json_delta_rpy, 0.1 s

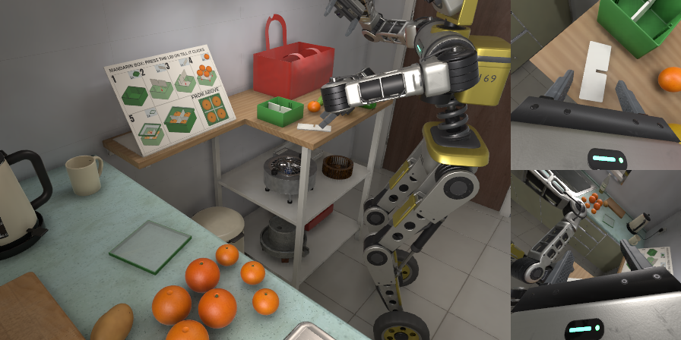R 362 -72 416, 21 87 -45, 77 14 63, 85. L 377 -64 76, 63 4 -78, 6 -100 0, 78. Base. Camera 309 1245 632, 21 -83 -51, -97 -24 0

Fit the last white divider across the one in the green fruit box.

{"left": {"position": {"x": 0.3, "y": -0.3, "z": -6.0}}}
